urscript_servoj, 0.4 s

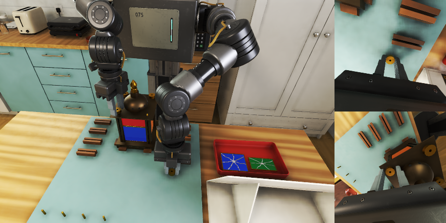R joints 125 -1 -128 97 -48 30 -71, 515 -42 193, 0 0 -100, -98 22 0, 32. L joints 98 11 -125 72 -60 17 -21, 611 169 32, 0 0 -100, -10 100 0, 24. Torso joints 780. Base. Camera 1005 224 610, -77 -14 -63, -19 98 1
servoj([2.1784, -0.0135, -2.2353, 1.6846, -0.8440, 0.5311, -1.2321]) # right
rq_move(180) # right
servoj([1.7053, 0.1943, -2.1873, 1.2621, -1.0403, 0.2993, -0.3651]) # left
rq_move(200) # left
set_torso([0.780])
set_base([0.000, 0.000, 0.0000])

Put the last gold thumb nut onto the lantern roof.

servoj([2.1837, -0.0172, -2.2511, 1.6833, -0.8234, 0.5398, -2.1330]) # right
servoj([1.7021, 0.1931, -2.1883, 1.2588, -1.0379, 0.2992, -0.3663]) # left
rq_move(255) # left
set_base([0.000, 0.000, 0.0004])
